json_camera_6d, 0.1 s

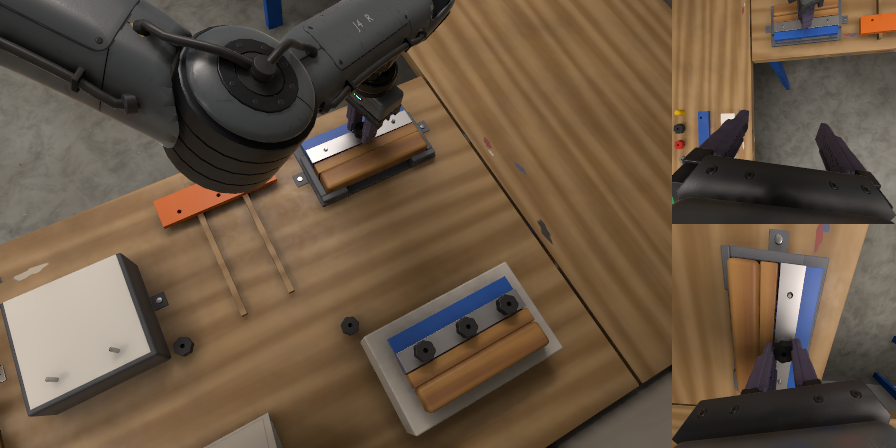R 45 -165 756, -5 36 93, -69 -69 23, 24. L -47 -500 673, 24 61 75, -95 32 5, 94. Base. Camera 1552, 5 -37 -93
{"right": {"position": [0.045, -0.165, 0.756], "rotation": [-0.721, 0.629, -0.289, -0.691, -0.686, 0.229], "gripper": 0.024}, "left": {"position": [-0.047, -0.500, 0.673], "rotation": [0.206, 0.726, -0.656, -0.948, 0.315, 0.051], "gripper": 0.094}, "base": [0.000, 0.000, 0.000]}

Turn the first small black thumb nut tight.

{"right": {"position": [0.045, -0.164, 0.756], "rotation": [-0.948, 0.273, -0.163, -0.313, -0.887, 0.339], "gripper": 0.000}, "left": {"position": [-0.046, -0.500, 0.672], "rotation": [0.206, 0.726, -0.656, -0.948, 0.315, 0.051], "gripper": 0.094}, "base": [0.000, 0.000, 0.000]}
